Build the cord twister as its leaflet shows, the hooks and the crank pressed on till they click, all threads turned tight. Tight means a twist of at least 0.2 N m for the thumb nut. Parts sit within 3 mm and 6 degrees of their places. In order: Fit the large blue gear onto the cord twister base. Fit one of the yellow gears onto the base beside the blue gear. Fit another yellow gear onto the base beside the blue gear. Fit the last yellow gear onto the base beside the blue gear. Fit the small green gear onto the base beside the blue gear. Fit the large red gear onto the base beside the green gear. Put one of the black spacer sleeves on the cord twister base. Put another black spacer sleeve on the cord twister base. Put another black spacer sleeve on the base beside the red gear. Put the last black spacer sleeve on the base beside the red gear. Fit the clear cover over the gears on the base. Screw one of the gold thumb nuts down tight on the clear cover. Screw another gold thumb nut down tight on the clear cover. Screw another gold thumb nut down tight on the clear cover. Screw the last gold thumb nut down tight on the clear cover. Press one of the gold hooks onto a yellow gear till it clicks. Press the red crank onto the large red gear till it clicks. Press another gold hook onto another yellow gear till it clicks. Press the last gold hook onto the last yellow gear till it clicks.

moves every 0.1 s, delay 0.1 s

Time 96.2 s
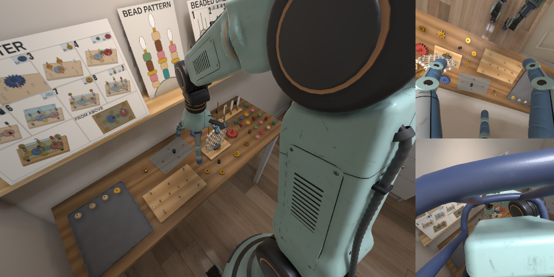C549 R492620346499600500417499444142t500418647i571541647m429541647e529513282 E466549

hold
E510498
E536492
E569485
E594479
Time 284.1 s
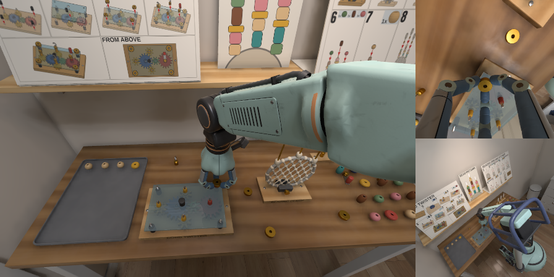C542 R508616324501600500505499400021t500482646i517509646m484510646e546519255 E497542

R500501500500556501500
R500500500500556500500
R500500500500558500500
R500501500500558500500
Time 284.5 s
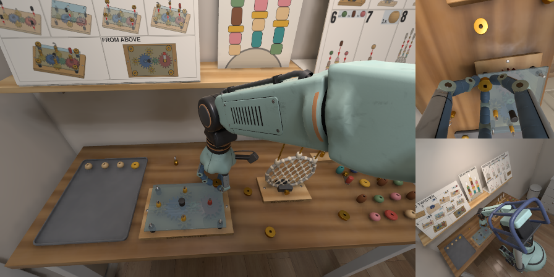C542 R508616324500600499426499432021t500482646i517509646m484510646e546518255 E497542

R500501500500557500500i486493493m511492494
R500501500501556500500
R500501500501557500500
R500500500500558501500
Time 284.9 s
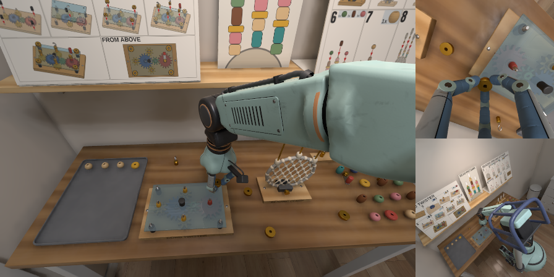C542 R508616324500600499400500501021t500482646i517509646m484509646e546518255 E497542

R499500500500557501500
R499501500500557500500
R500501500500557500500
R500500500501556500500
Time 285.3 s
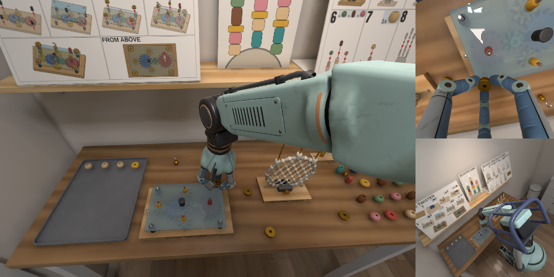C542 R508616324499600500436500577021t500482646i516509646m484509646e546518255 E497542

R499500500501558500500
R499501500500558501500
R500501500500557501500
R500500500501556500500
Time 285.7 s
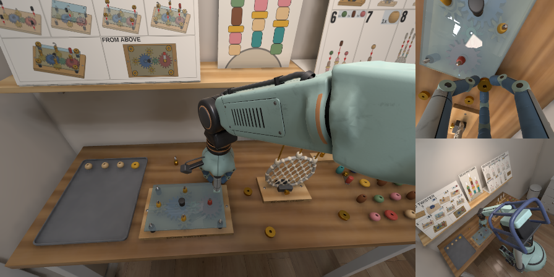C542 R508616324499600500527500596021t500482646i516509646m483509646e546518254 E497542

R499500500501557500500
R499501500500558501500
R499501500500557501500
R500500500501556500500
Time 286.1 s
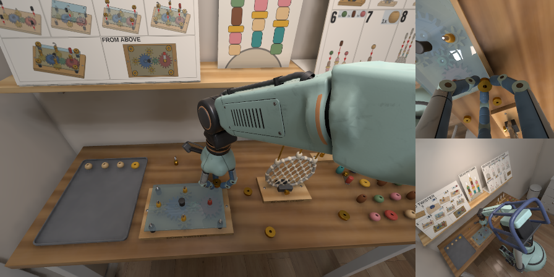C542 R508616324500600501586500552021t500482646i516510646m483509646e546518254 E497542

R500500500501557500500
R499501500500558500500
R499501500500557500500
R500500500500552500500
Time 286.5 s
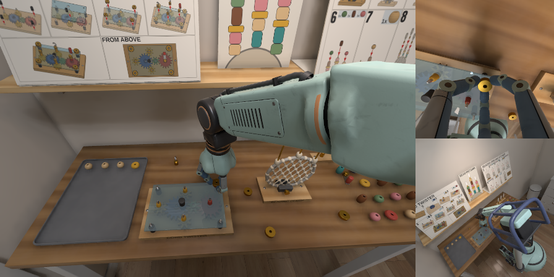C542 R508616324501600501595499469021t500482646i516510646m483509646e546518255 E497542

R500500500500533500500
hold
hold
Ri488492493m513494494
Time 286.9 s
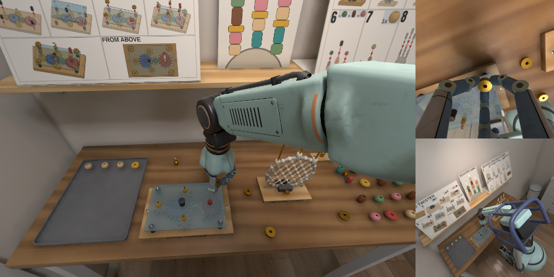C542 R508616324501600500568499427021t500482646i516509646m484509646e546518255 E497542

Rt500507497i491494495m510495496
Rt500503499i497498499m503498499
Rt500499500i501500500m499500500
Rt500497500i502501500m497501500
Rt500495500i504502500m495502500
Rt500492500i506504500m493504500
Rm495503500
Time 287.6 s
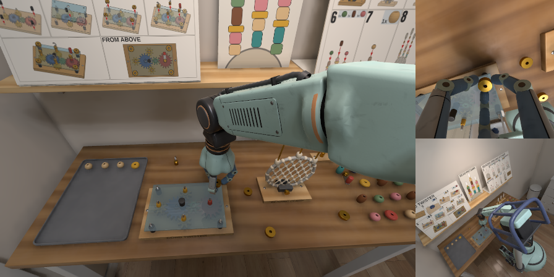C542 R508616324501600500568499427032t500476646i521512646m479511646e546518255 E497542

Ri503502500
R500500500500496500500
R500500500500476500500
R500500500500454500500
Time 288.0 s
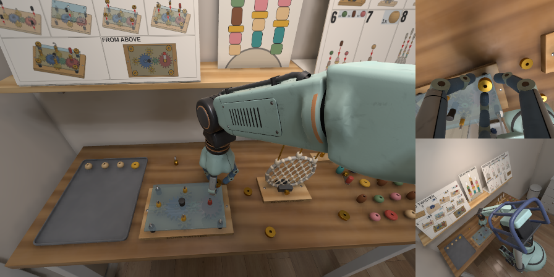C542 R508616324501600500573499432039t500472646i524514647m476513646e546518255 E497542

R500500500499443500500
R500500500499440500500
R500500501499440500500
R500500500499440500500
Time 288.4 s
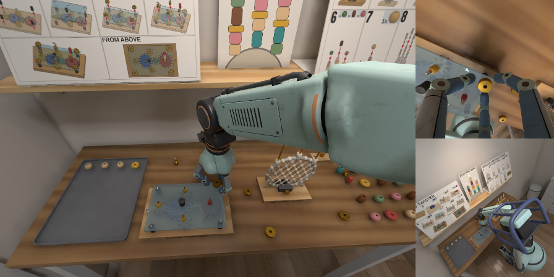C542 R508616324501600500600499510039t500472646i524514646m476513646e546518255 E497542

R500500500499441500500
R500500500499442500500
R500500500500441500500
R500500500500441500500
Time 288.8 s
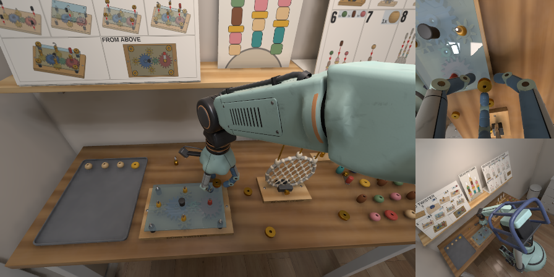C542 R508616324501600500555500583039t500472646i524514646m476513646e546518255 E497542

R500500500499440500500
R500500500499440499500
R500500500499441499500
R500500500499441500500
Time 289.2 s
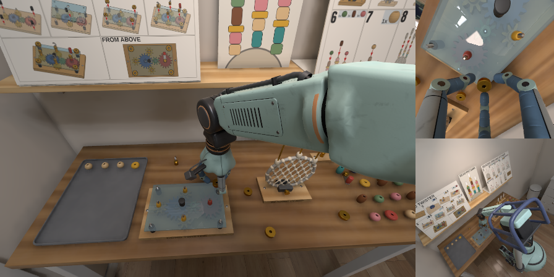C542 R508616324501600500469500595039t500472646i524514646m476513646e546518255 E497542

R500500500499440500500
R500500500500441500500
R500500500500441500500
R501500500499441500500
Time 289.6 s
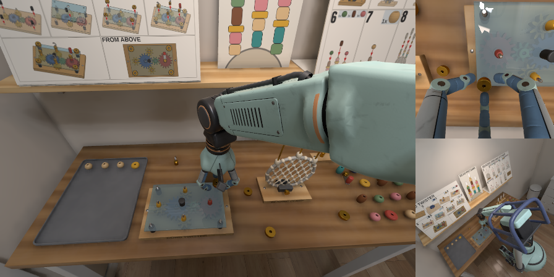C542 R508616324500600500406500534039t500472646i524514646m476513646e546518255 E497542

R500500500499442499500
R500500500500441499500
R500500500500441500500
R500500500500440500500
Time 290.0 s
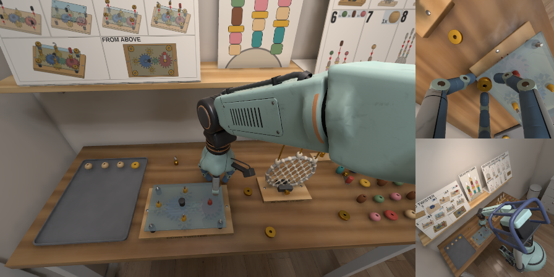C542 R508616324501600500414501450039t500472646i524514646m476513646e546518255 E497542

R500500500500440500500
R500500500499440500500
R500500500499441500500
R500500500500444500500
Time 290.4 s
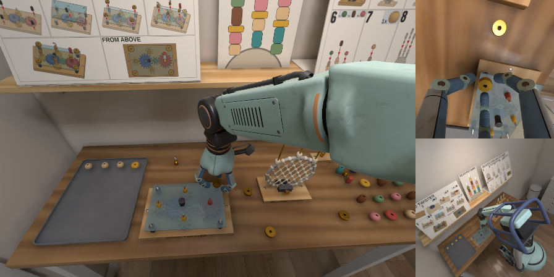C542 R508616324500600500485500401039t500472646i524514646m476513646e546518255 E497542

R500500500500465500500
R500500500500488500500
hold
hold
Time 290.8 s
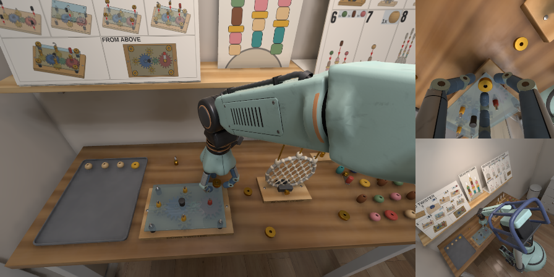C542 R508616324500600500528500404039t500472646i524514646m476513646e546518255 E497542

Rt500504500i496498500m504498500
hold
Rt500504500i496498500
Rt500504500i496497500m504498500
Rt500504500i496497500m504498500
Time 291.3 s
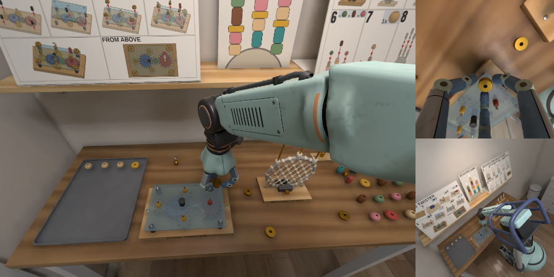C542 R508616324500600500527500404031t500476646i520512647m480511646e546518255 E497542

Rt500504500i496497500
Rt500504500i499500500m504498500
Rt500504500m504498500
R500500500t500501499i496498498m502499499
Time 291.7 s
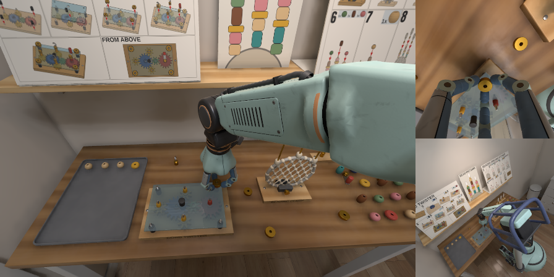C542 R508616324500600500527500404024t500481647i518511647m483510647e546518255 E497542

Rt500504498i490494496m507496497
Rt500508496i486492493m511494494
hold
R500500500500504500500i488493494
R500500500500525500500
R500500500500547500500
R500500500501557500500i487494494m511493494
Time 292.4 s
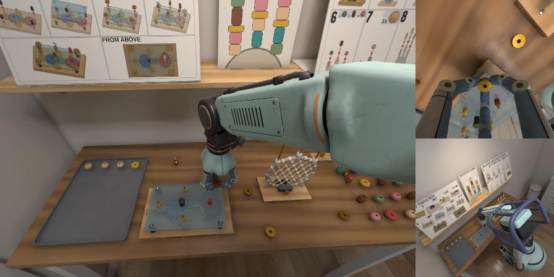C542 R508616324500600500503500400021t500482646i517509646m484509646e546518255 E497542

R500499500501560500500t500509496i485493493m512492493
R500499500500560500500t500511495i484492492m514491492
R500500500500561500500i483491492m515492492
R500500500500560500500
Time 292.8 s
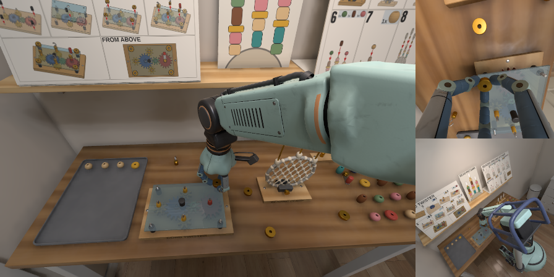C542 R508616324500600500424500435021t500482646i516509646m484509646e546518255 E497542

R500499500500560501500
R500500500500559501500
R500500500501560500500
R500500500501559500500
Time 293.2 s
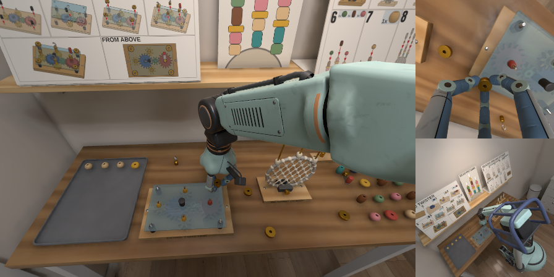C542 R508616324500600500400500508021t500481646i516509647m484509646e546518255 E497542

R500500500500560500500
R500500500500559501500
R500500500500559500500
R500500500500559500500
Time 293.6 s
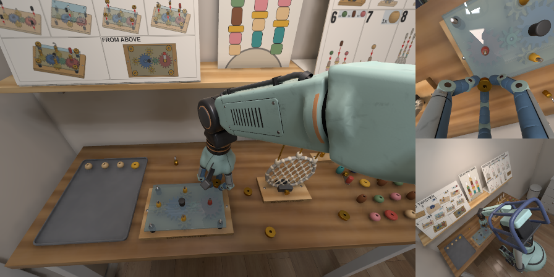C542 R508616324500600500444500583021t500481646i516508647m484509646e546518255 E497542

R499500500501559500500
R500499500501561500500
R500500500500560501500
R500500500500560501500
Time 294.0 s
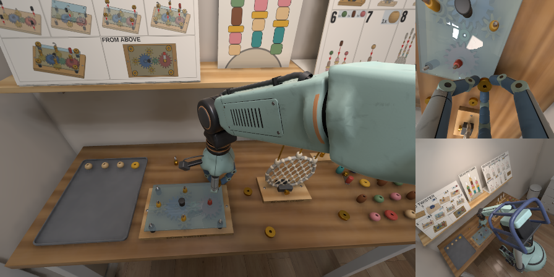C542 R508616324500600500540500591021t500481646i516509647m484509646e546518255 E497542

R500500500501560500500
R499500500501560500500
R499500500500560500500
R500500501500560500500i484492491m515491492
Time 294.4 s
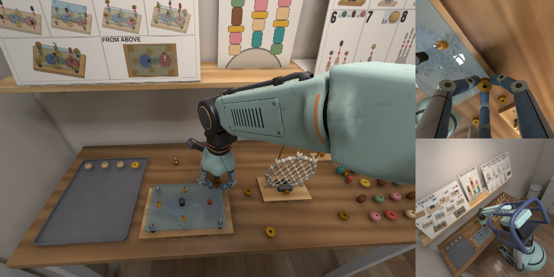C542 R508616324500600500593500536021t500482646i516509647m484509646e546518255 E497542

R500500501500560500500
R500500500501560500500
R500500500501555500500
R499499500500536500500
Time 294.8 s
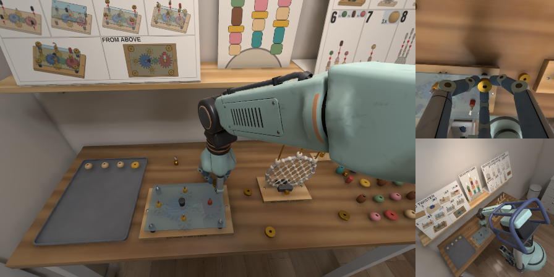C542 R508616324500600500587500450021t500482646i516509647m483508646e546518255 E497542

hold
R500500500500502500500t500509496i487492493m513493493
Rt500511495i485491492m514492492
Rt500509496i488493494m512493494
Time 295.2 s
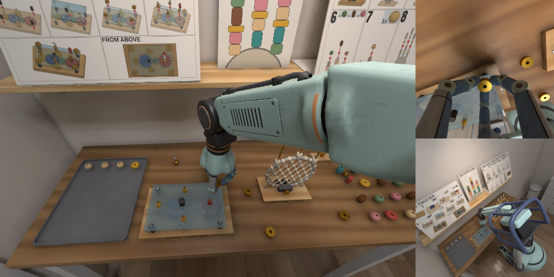C542 R508616324500600500567500426021t500482646i516509647m484509646e546518255 E497542

Rt500503499i496498498m504498498
Rt500499500i501501500m499501500
Rt500497500i503502500m497502500
Rt500495500i504502500m496502500
hold
Ri503502500
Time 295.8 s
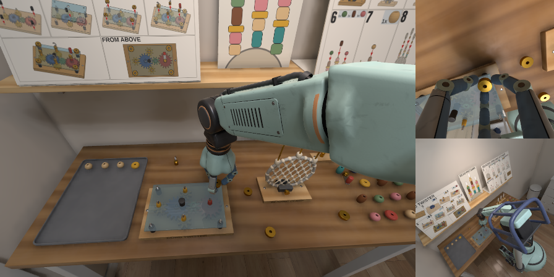C542 R508616324500600500567500426029t500478646i519511647m480511646e546518255 E497542

Rm499501500
R500500500500496500500t500499500m499501500
R500500500500475500500
R500500500500453500500
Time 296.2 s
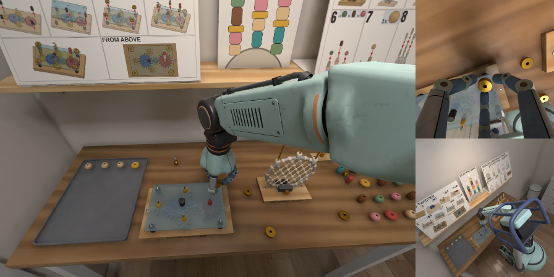C542 R508616324500600500572500431033t500476646i522513647m479512646e546518255 E497542

R500500500500443500500
R500500500499441500500
R500500500499441500500
R500500500500440500500
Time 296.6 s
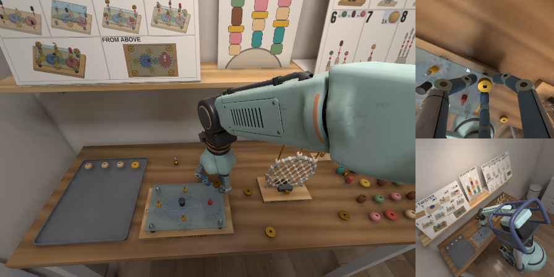C542 R508616324500600500600500508034t500475646i522513647m478512646e546518255 E497542

R500500500500439500500
R500500500500440499500
R500500501500440499500
R500500500499440500500
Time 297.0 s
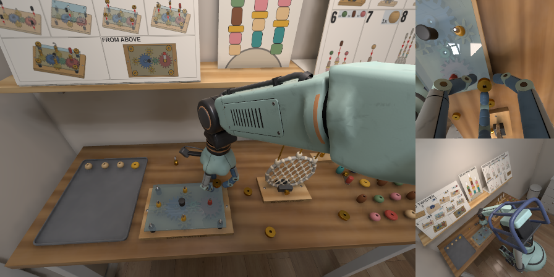C542 R508616324500600500556499583034t500475646i522513647m478512646e546518255 E497542

R500500500499441500500
R500500500500440500500
R500500500500440500500
R500500500499439499500
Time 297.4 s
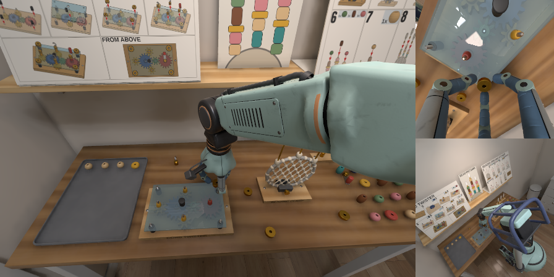C542 R508616324500600500470500595034t500475646i522513647m478512646e546518255 E497542

R500500500499441499500
R500500500500441500500
R500500500500440500500
R500500500500440500500
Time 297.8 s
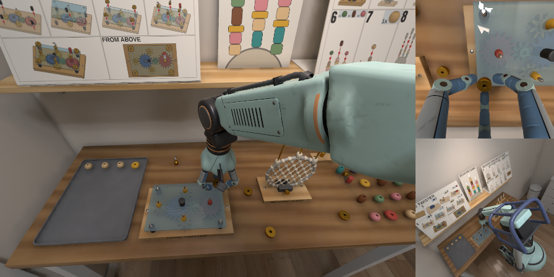C542 R508616324500600500407500536034t500475646i522513647m478512646e546518255 E497542

R500500500500441499500
R500500500500441499500
R500500500499440500500
R500500500499441500500
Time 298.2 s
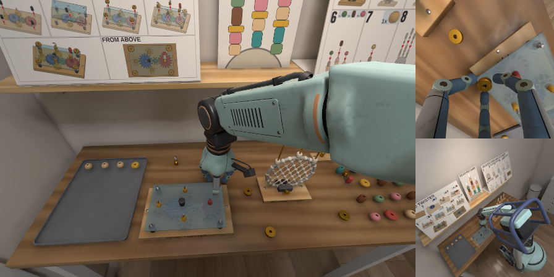C542 R508616324500600500414500450034t500475646i522513647m478512646e546518255 E497542

R500500500500440500500
R500500500500441500500
R500500500500441500500
R500500500500446500500
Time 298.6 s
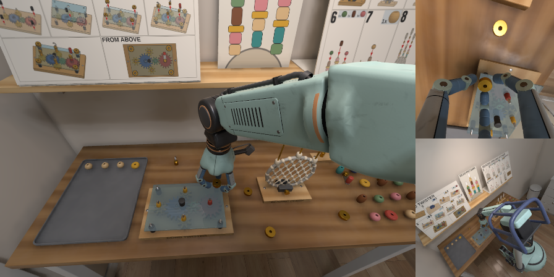C542 R508616324500600500496500400034t500475646i522513647m478512646e546518255 E497542

R500500500500465500500
R500500500500487500500
hold
hold
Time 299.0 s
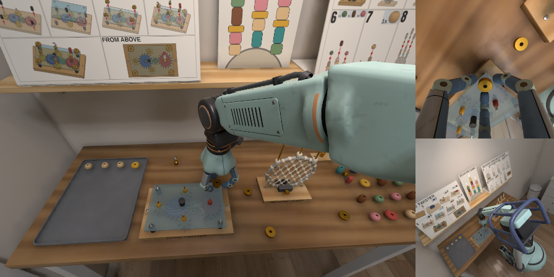C542 R508616324500600500528500404034t500475646i522513647m478512646e546518255 E497542

Rt500504500i495497499m504498500
hold
Rt500504500i495497500m504498500
Rt500504500i496498500m504498500
Rt500504500i501500500m504498500
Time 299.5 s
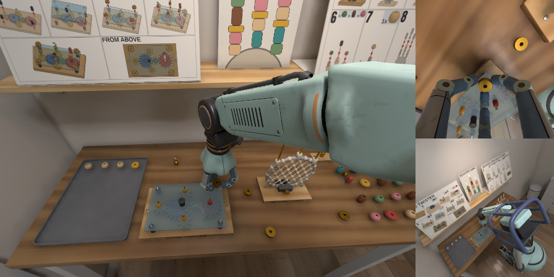C542 R508616324500600500528500404025t500479646i518511647m482510646e546518255 E497542

Rt500504500m502499500
Rt500503498i493496497m506497497
Rt500507496i487492494m510494494
R500500500500504500500i489493495
R500500500501525500500t500508497i489493495m511494495
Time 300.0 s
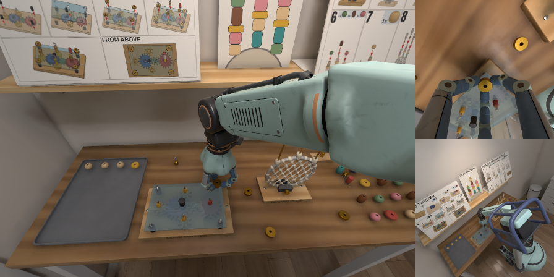C542 R508616324500600500527500404022t500482646i517510646m484509646e546518255 E497542

R500499500501547500500i489494495
R500499500500557500500i487494494m511493494
R500500500500560500500t500510495i486494493m512491493
R500500500500561500500t500511495i484493492m514490492
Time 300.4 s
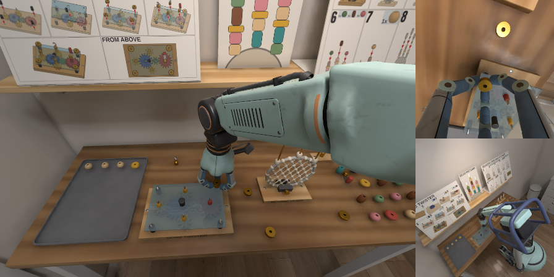C542 R508616324500600500460500409021t500482646i517509646m484509646e546518255 E497542

R500500500500560500500i483492492
R500500500500560501500
R500499500501560501500i484492492
R500499500500560500500
